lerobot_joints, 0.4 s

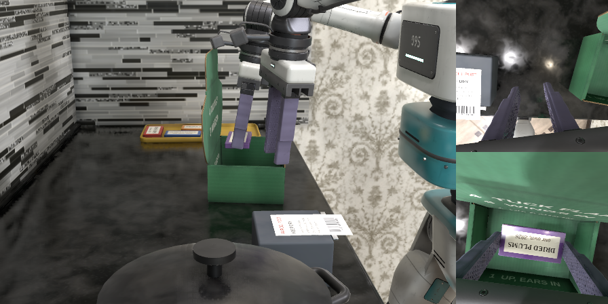R joints 106 26 -99 98 -86 84 -102, 488 -88 982, 17 -2 -99, -11 -99 0, 103. L joints 133 40 -125 110 -62 70 -109, 435 169 1022, 7 -10 -99, 25 -96 11, 40. Torso joints 355. Base. Camera 539 1078 1291, -2 -96 -28, -100 2 0
{"right_j1.pos": 105.9, "right_j2.pos": 25.9, "right_j3.pos": -99.4, "right_j4.pos": 98.3, "right_j5.pos": -85.8, "right_j6.pos": 83.6, "right_j7.pos": -102.1, "right_grip.pos": 81, "left_j1.pos": 133.0, "left_j2.pos": 40.3, "left_j3.pos": -124.9, "left_j4.pos": 110.2, "left_j5.pos": -61.8, "left_j6.pos": 69.6, "left_j7.pos": -108.6, "left_grip.pos": 32, "t1.pos": 355.0, "forward.pos": 0.0, "left.pos": 0.0, "turn_left.pos": 0.0}

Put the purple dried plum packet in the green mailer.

{"right_j1.pos": 103.5, "right_j2.pos": 26.0, "right_j3.pos": -101.0, "right_j4.pos": 98.8, "right_j5.pos": -88.8, "right_j6.pos": 81.2, "right_j7.pos": -101.3, "right_grip.pos": 79, "left_j1.pos": 132.9, "left_j2.pos": 40.3, "left_j3.pos": -124.9, "left_j4.pos": 110.1, "left_j5.pos": -61.7, "left_j6.pos": 69.6, "left_j7.pos": -108.7, "left_grip.pos": 32, "t1.pos": 354.9, "forward.pos": 0.0, "left.pos": 0.0, "turn_left.pos": 0.0}
